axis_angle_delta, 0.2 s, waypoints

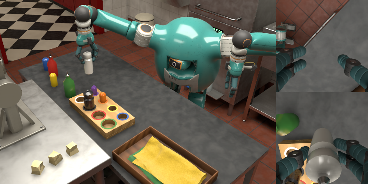R 401 -433 186, 0 0 -100, -86 50 0, 35, tips 0 -26 145, 12 26 147, -12 27 147. L 437 268 185, 1 0 -100, 98 17 1, 49, tips 0 34 145, 12 -33 146, -12 -33 146. Base. Camera 1552 228 902, -78 -26 -57, -33 95 0

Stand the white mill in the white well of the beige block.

right position: 3.1 2.0 0.1; rotation: 0.41 -0.90 0.17 0.1; gripper: 2.1; thumb: 0.0 1.8 -0.6; index: 0.0 -1.4 -0.4; middle: 0.0 -1.5 -0.4
left position: 0.0 0.0 0.0; gripper: 4.9; thumb: 0.0 -0.1 0.0; index: 0.0 0.1 0.0; middle: 0.0 0.0 0.0
base: 0.0 0.0 0.0
